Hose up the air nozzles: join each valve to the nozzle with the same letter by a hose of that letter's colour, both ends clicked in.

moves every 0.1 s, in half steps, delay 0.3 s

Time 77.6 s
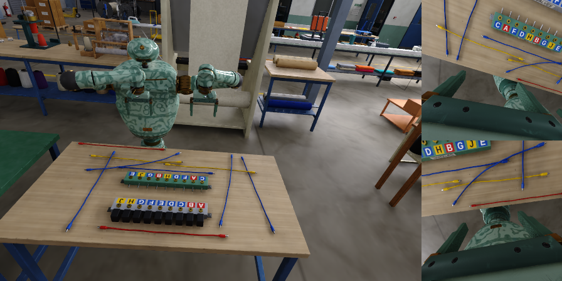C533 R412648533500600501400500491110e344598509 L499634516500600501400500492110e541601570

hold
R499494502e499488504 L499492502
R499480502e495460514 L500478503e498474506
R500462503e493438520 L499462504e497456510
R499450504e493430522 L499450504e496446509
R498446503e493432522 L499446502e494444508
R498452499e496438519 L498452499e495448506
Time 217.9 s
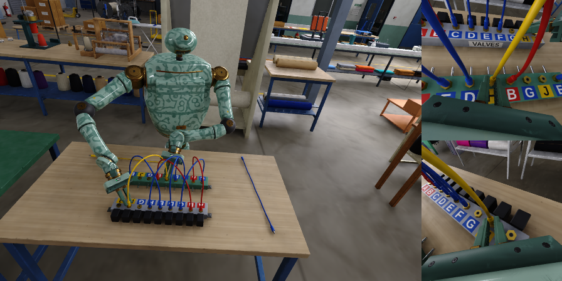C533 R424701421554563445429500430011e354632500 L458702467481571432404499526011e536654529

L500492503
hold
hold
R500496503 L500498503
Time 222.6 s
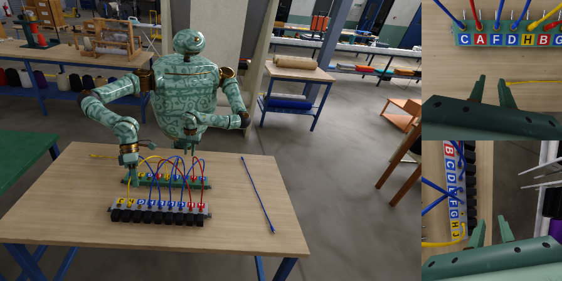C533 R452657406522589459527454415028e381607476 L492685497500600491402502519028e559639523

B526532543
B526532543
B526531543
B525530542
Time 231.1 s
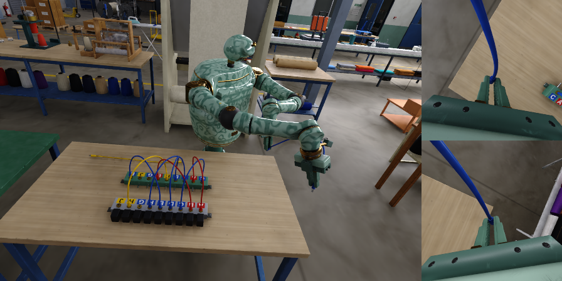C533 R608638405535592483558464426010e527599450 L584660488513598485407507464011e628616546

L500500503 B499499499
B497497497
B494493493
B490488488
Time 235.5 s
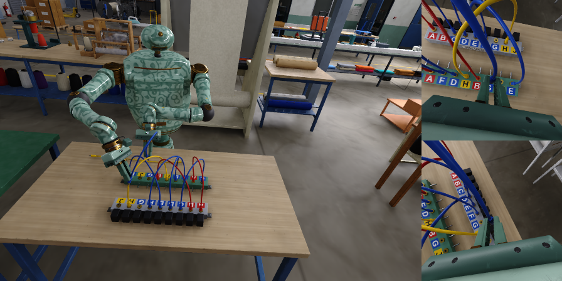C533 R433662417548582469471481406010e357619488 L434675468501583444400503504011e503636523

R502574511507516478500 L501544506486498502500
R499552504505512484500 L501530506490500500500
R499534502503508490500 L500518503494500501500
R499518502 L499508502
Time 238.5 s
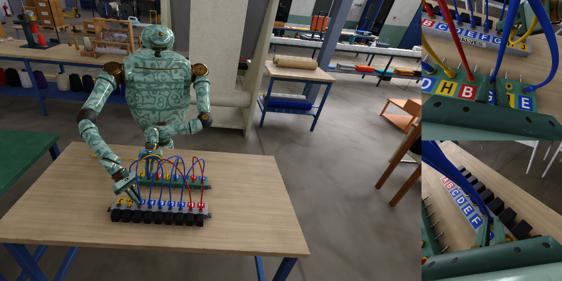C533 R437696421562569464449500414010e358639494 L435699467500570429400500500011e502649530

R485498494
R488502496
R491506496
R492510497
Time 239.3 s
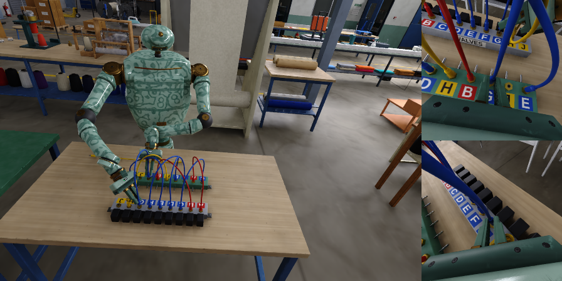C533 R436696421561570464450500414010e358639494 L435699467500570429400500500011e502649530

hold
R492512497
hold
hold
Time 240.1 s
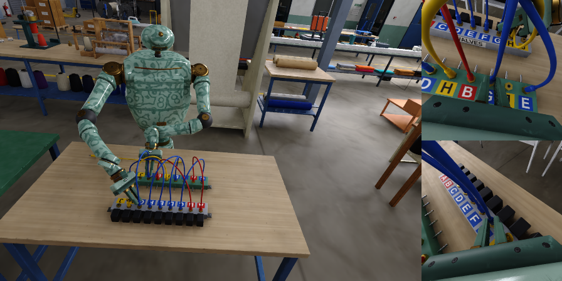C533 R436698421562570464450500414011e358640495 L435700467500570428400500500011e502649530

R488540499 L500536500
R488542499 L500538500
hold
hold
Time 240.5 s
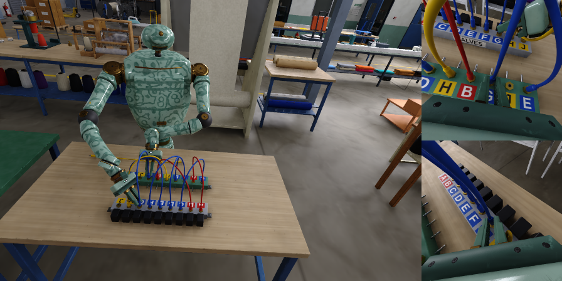C533 R436698421563568462449499414011e359641495 L435701468500568427400500500011e501649530

hold
R488542499
R488546499
R488548499
R488544499
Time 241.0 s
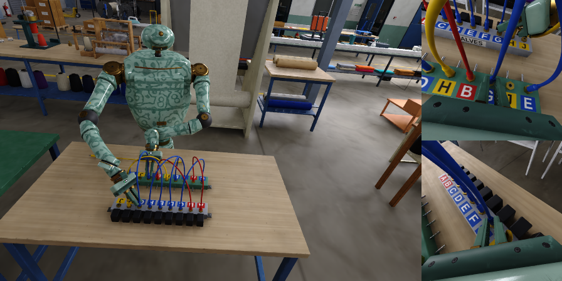C533 R436699421563568462449499414011e359641495 L435702467500568427400500500011e501649530

R488544499
hold
hold
R490526497 L500518500
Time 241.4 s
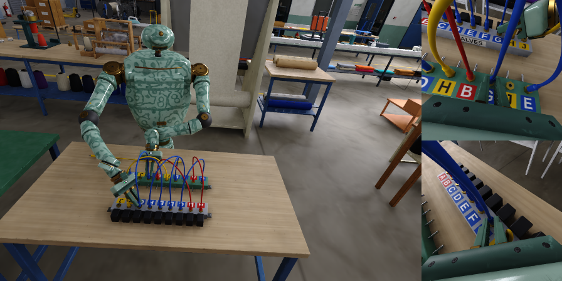C533 R436700421563568462449499414011e360642496 L435702467500568426400500500011e501649530

R490510497 L498506499
R490502497 L498498499
R492494497 L500494500
L500492500
R492492497
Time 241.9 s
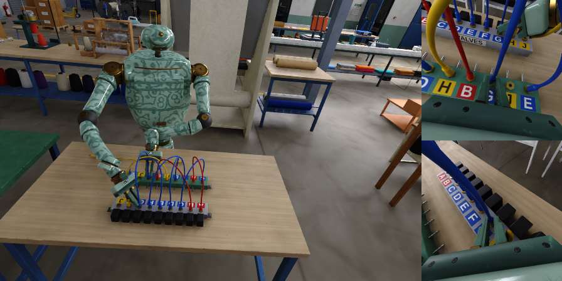C533 R436700421562570464449500414011e358641495 L435702467500570429400500500011e502649530

hold
hold
R499498502 L499498502500500500500
hold
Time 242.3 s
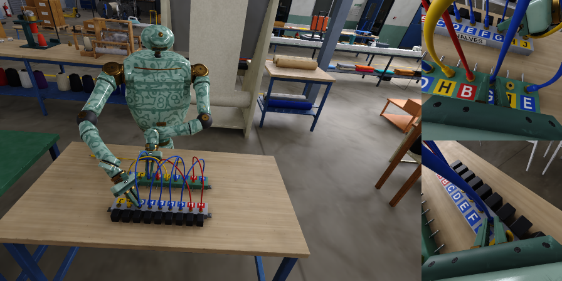C533 R436700421561571464449500414011e359640495 L435702467499572430400500500011e502649530

hold
hold
R500498500500500500500 L500498500500500500500
hold
hold
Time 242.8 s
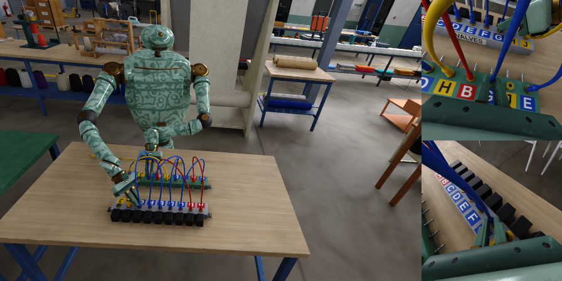C533 R436700421560571464449499414011e359640495 L435702467500572431400500500011e502649530

hold
R500498500500500500517 L500500500500500500517
hold
hold
L499502502
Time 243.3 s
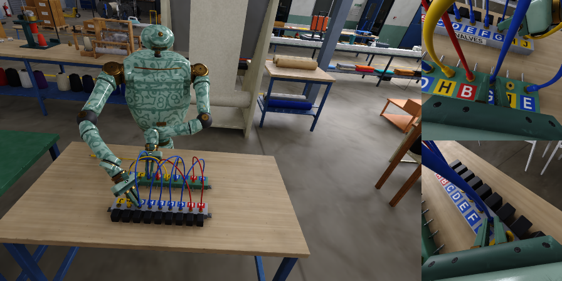C533 R436700421560571463448499414011e359640495 L435702467499572431400500500011e502648530

R489498494501498498500 L499500502498500499500
R480482497 L498494506
R467466500 L500486510496500499500
R459448504 L498480516
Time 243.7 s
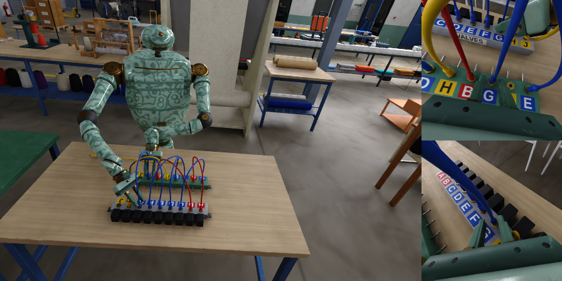C533 R437699422560571464449500414027e359640495 L435701467500572431400500500028e502649530

R451436508498500503500 L496474522501502498500
R442438507502496517500 L498450536512510491500e514482491
R428442506507492530500 L502428547520516483500e514466481
R406456509511490538500 L510428553526522475500e511460478
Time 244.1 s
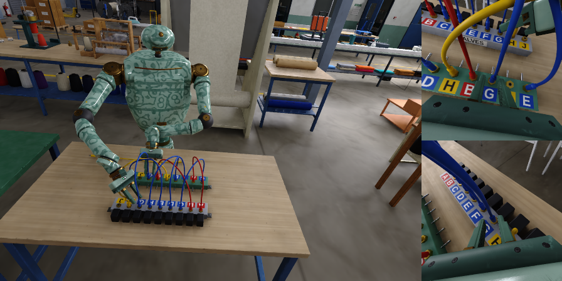C533 R432693423561571465449500414027e349636495 L435698470500571429400500501028e504649531

R386466515512488541500 L515438556532528471500e508456476
R375474526513488542500 L519450554536528469500
R376480539513490540500 L524460551536528469500
R377484550511490538500 L526470549533528470500
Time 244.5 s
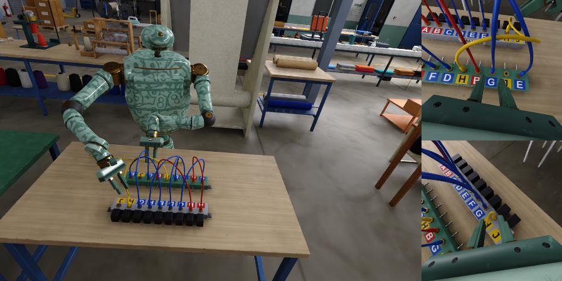C533 R414682425545585472455495411028e340624494 L436684480501581441402513516028e507641526

R382490561511490538500 L528480549533528470500
R388498573511490538500 L531486546534528471500
R393506582511490538500 L533492542536528469500
R403512590512490537500e451478538 L536500539534526471500
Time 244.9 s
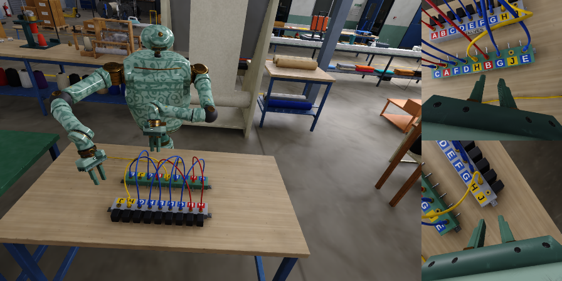C533 R385678436518597483465490407028e328617500 L443676493512592464415528545028e508630522

R412514597512492537500 L537506538533526470500
R422520604511492536500 L539512534532526471500
R429524607511490536500 L539516532530526473500
R440528610512490534500 L537522528530524473500
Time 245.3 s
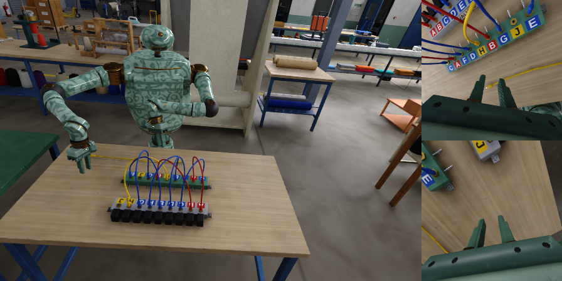C533 R366680452495599490474489404028e316612509 L450675500525595481431531566028e508622519

R447532613512492534500 L536526525530524473500
R455536616511492536500 L538532523529524474500e484496495
R465536616511492536500 L537538520529524474500e479494494
R472540617511490536500 L537546518529526474500e472506497
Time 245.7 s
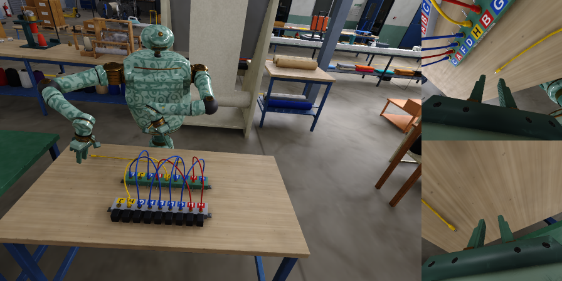C533 R352686476471596496483490402028e310613517 L458679507542591496452526584028e506619518

R477540610511490536500 L531552516529524474500e470520500
R486534589511490536500 L523556512525522476500e464528501
R494526561509492532500 L517552508519518482500e468530503
R499516534508494523500 L510540503514512488500
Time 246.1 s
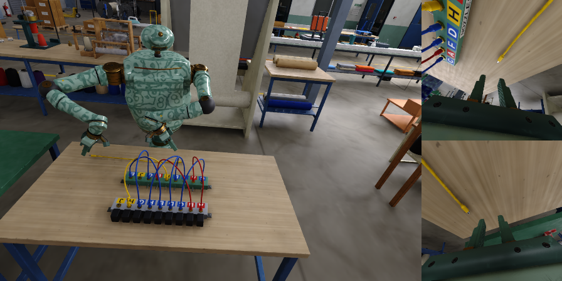C533 R344695501447585500491494401028e311618516 L466689511559580505474513596028e500621517

R501506516505498514500 L504528501509508492500
R501500506502500507500 L500514503
R500500503 L498502503500502500500
L500498500
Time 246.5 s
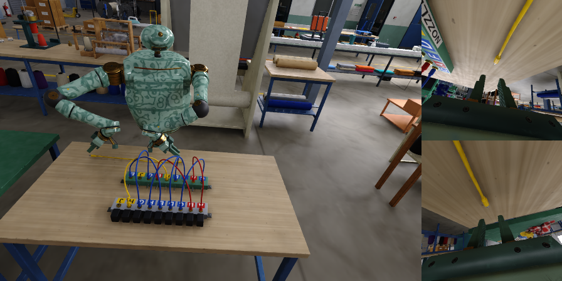C533 R343700512431572501497499400028e319624509 L469699512570571508486502599028e494627518

hold
R502502501500498500500 L502504501
R503518502500496500500 L500518503
R506532502500494500500 L502532504502502501500
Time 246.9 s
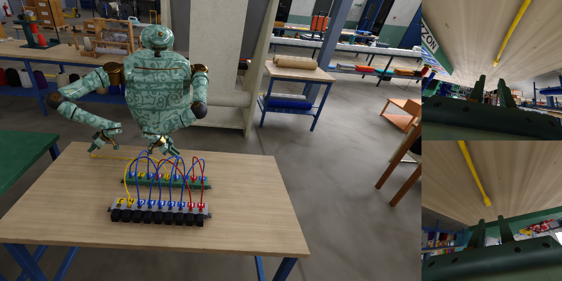C533 R343700512429571502497500400028e320624508 L469700512571570508488501599028e494627518

R507536500500494500500 L502538504502504501500
R506536502 L500536503
R503530502 L499530502
R499522502 L500524500
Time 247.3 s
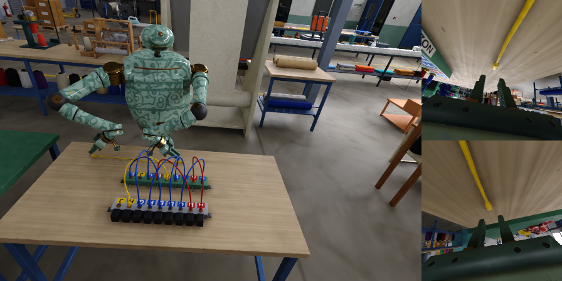C533 R344705513429571499501500400028e322628508 L470705513570571508489500599028e494633520

R499516502 L500516500
R500510500 L500510500
R502504501 L499506502
hold
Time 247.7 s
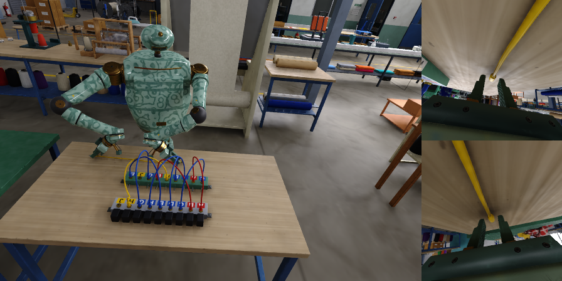C533 R344711513429571499501500400028e324632508 L470712513570571507489500599028e493637522

R502504501501500498472 L499504502500500500472
hold
hold
hold
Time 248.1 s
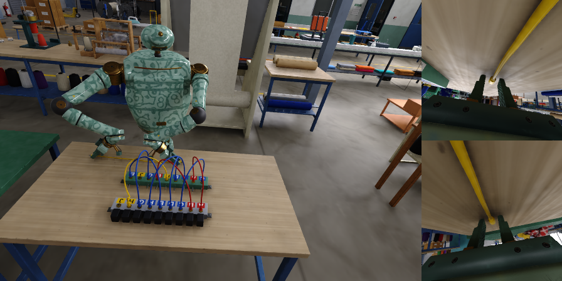C533 R344711513429570499502500400028e324632508 L469712513571570508490500599024e492638522

hold
hold
R500486493497500490500 L501478498495496506500e524486495
R501466488497502480500 L498450499489492514500
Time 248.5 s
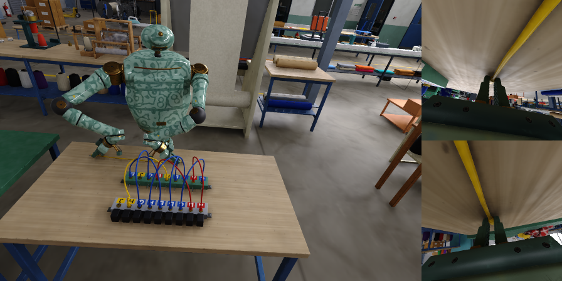C533 R344711513429570499502501400011e324632508 L469712513571570507490500599011e492638523

R502440477497506468500 L492418504483484522500
R504424461494508458500 L484402511477478528500
R510424437495506454500 L474410515474476531500e552434491
R517430418494506451500 L465428514472474534500
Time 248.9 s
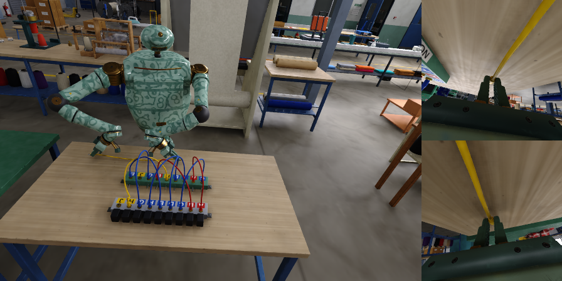C533 R345704510440580499499499400011e315625513 L469702513563578505483507598011e500629520

R526442405493506452500 L461450508471472536500
R534450395494506455500 L458464503471474536500
R542460391494506455500 L452478497472474534500
R549466389494506455500 L450486490472474534500e514520508
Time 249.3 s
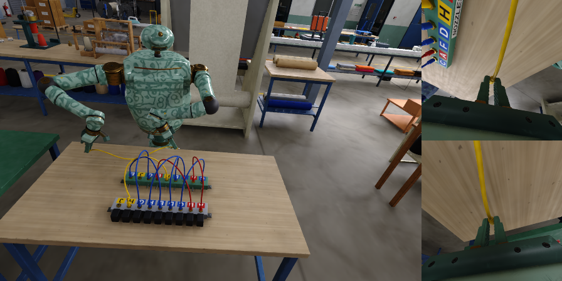C533 R348689493472596497493495400011e304612526 L462686516541591497461520590011e510618519

R556474389494506458500 L449494482472476534500e512534511
R563480392494506458500 L450498473472476534500
R571486396496506459500e537508448 L450502463472476534500
R577492398494504461500 L449506454470478533500
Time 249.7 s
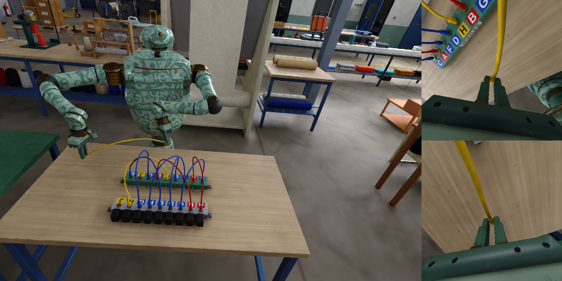C533 R359681469505600494486494401011e306610522 L451682514518597483439525575011e513621520

R583498402495504464500 L450506443470478533500
R590504410495506464500 L450506433470478533500
R598508416495506464500 L453510422472478531500
R602516424495506466500 L454512411472478531500
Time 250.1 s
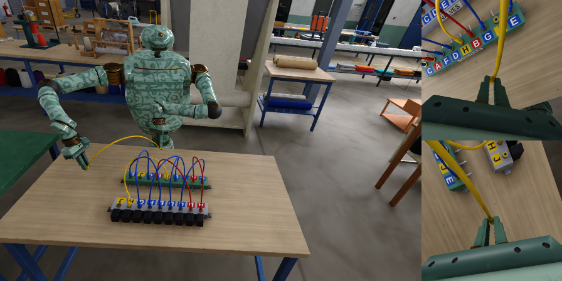C533 R375678446534593489481496402011e315614510 L439683503499593464420521557011e513630523

R608524433497506468500 L457512400472478531500
R608532443496504469500 L462514397473480530500
R593538460496504475500 L471518408476484525500
R571542478499504482500 L478524429483488520500
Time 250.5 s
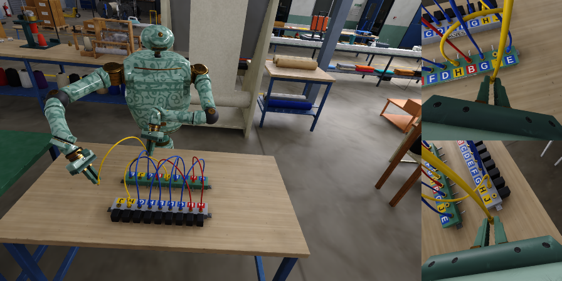C533 R399680426559579484476498403011e331622499 L428686481485580442407508536011e508640526

R546540492500502487500 L487524458489492512500
R524534501500500493500 L494522481492496507500
R509522504 L499516494
R505508504500500500500e506498499
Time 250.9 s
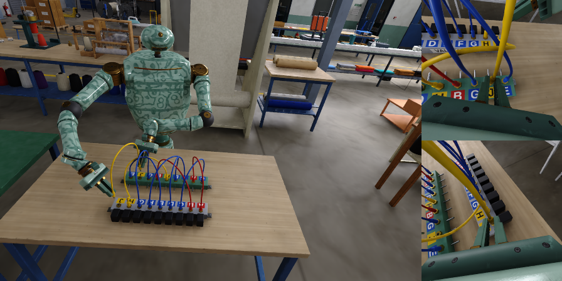C533 R411687420568571481473500404011e345632495 L424690468481572433404500527011e503645527

hold
hold
hold
hold
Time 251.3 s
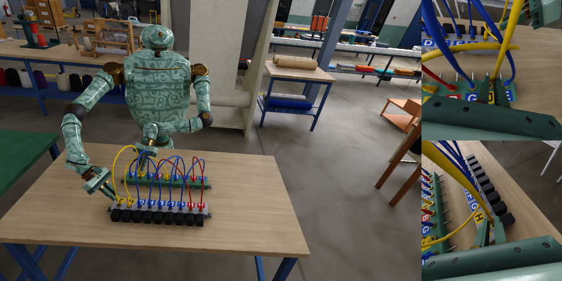C533 R413690420569570481473500404011e346633495 L424692467480571432404499527011e503646528

R499510504 L497508500
R499520504 L497516500
R500522503 L498520503
R500520500 L499518502
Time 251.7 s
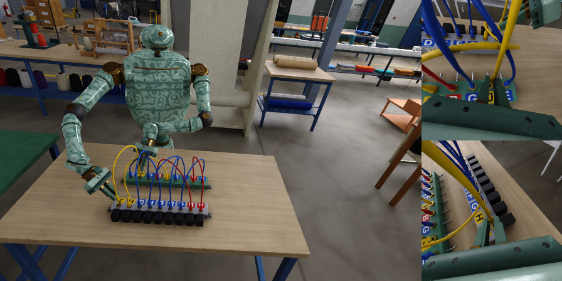C533 R413691421569570481473500404011e347633495 L424693467481571432404499527011e502646528

R502516501 L500514500
R500510503 L499508502
R499506502 L500508503
R500508500 L500508503e498498499
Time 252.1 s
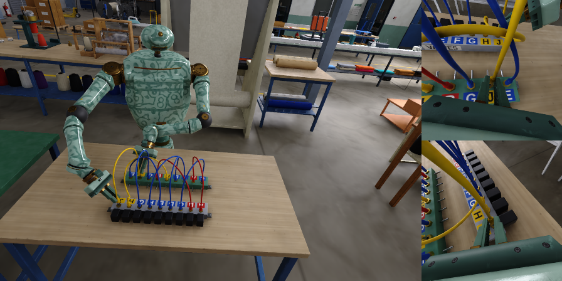C533 R413695421569570481473500404011e349636495 L423697467481571432404499527011e501648529

R502510501 L500510500e498498499
R502510501 L500510500e497502500
R502510501 L500510500e499504502
Le499502502
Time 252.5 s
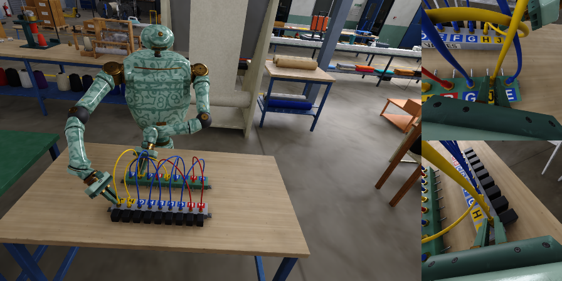C533 R413697421569570480473500404011e350636495 L423698467481570432404499527011e501648529

hold
hold
R500516503 L500516500
R500526503 L500524500
R500530503 L500528500
